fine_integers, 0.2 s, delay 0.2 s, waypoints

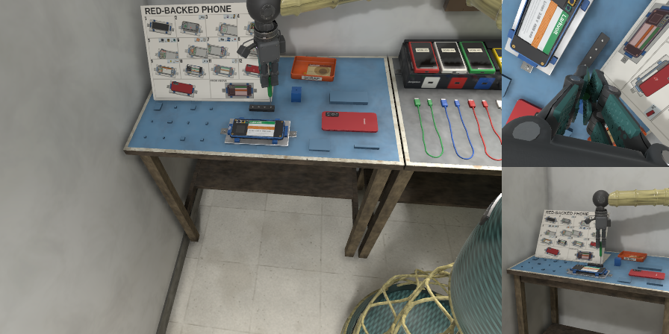R 823 -138 946, 0 -1 -100, 81 -59 0, 6. Base. Camera 271 425 1585, 46 -37 -81, -72 -69 -9
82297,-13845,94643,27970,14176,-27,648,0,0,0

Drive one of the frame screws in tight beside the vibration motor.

82297,-13845,95243,27974,14183,-6,0,21,0,-2
